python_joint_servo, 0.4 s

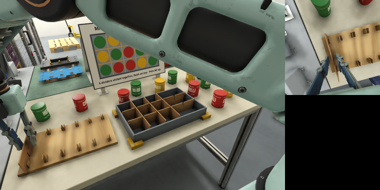R joints -45 63 -1 53 1 64 44, 505 467 58, 0 0 -100, 0 -100 0, 28. Torso joints 375. Base. Camera 36 242 436, 79 -31 -53, -38 -92 -4
arm.servo_j([-0.783, 1.104, -0.014, 0.924, 0.014, 1.114, 0.768])
arm.gripper.move(0.028)
torso.move(0.375)
base.move(0.000, 0.000, 0.000)

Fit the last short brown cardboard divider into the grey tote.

arm.servo_j([-0.782, 1.105, -0.014, 0.921, 0.014, 1.116, 0.768])
arm.gripper.move(0.000)
